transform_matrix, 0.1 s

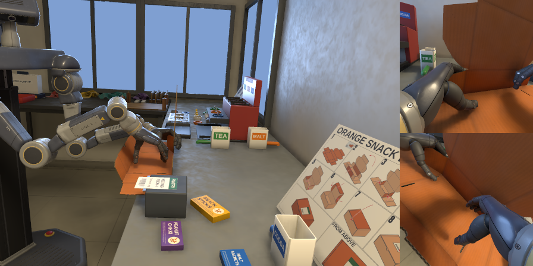R 574 112 821, -3 8 -100, 70 72 3, 89, tips 15 -4 124, 21 99 125, 4 101 126, -12 99 122, -28 99 105. L 563 307 813, 64 -56 -53, -77 -45 -45, 52, tips 18 -4 124, 26 -70 125, 4 -71 125, -12 -73 122, -27 -78 109. Base. Camera 1125 -782 1204, -35 90 -25, 92 38 6
right matrix: -0.718 0.696 -0.035 0.574 0.692 0.718 0.078 0.112 0.079 0.032 -0.996 0.821; gripper: 0.089; thumb: 0.015 -0.004 0.124; index: 0.021 0.099 0.125; middle: 0.004 0.101 0.126; ring: -0.012 0.099 0.122; little: -0.028 0.099 0.105
left matrix: -0.018 -0.772 0.635 0.563 -0.695 -0.447 -0.563 0.307 0.719 -0.452 -0.529 0.813; gripper: 0.052; thumb: 0.018 -0.004 0.124; index: 0.026 -0.070 0.125; middle: 0.004 -0.071 0.125; ring: -0.012 -0.073 0.122; little: -0.027 -0.078 0.109
base: 0.000 0.000 0.000

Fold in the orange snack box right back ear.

right matrix: -0.647 0.762 -0.029 0.600 0.755 0.646 0.114 0.066 0.106 0.052 -0.993 0.820; thumb: 0.015 -0.005 0.124; middle: 0.004 0.099 0.126; ring: -0.013 0.098 0.122
left matrix: -0.015 -0.775 0.631 0.563 -0.697 -0.445 -0.562 0.306 0.717 -0.448 -0.534 0.807; gripper: 0.050; thumb: 0.013 -0.003 0.124; index: 0.025 -0.063 0.124; middle: 0.004 -0.072 0.125; little: -0.027 -0.077 0.109
